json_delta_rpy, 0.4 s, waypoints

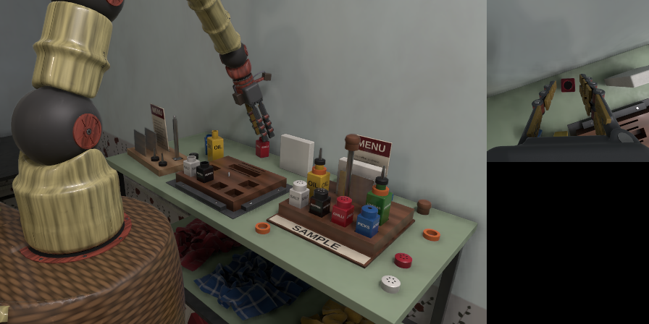R 770 54 90, 33 -19 -92, -48 -88 0, 52. Base. Camera -282 -547 460, 78 50 -37, 54 -84 1

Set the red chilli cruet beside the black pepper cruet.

{"arm": {"position": {"x": -0.4, "y": 0.4, "z": -33.7}, "rotation": {"roll": 0.1, "pitch": -0.1, "yaw": 0.1}, "grip": 0.24}}
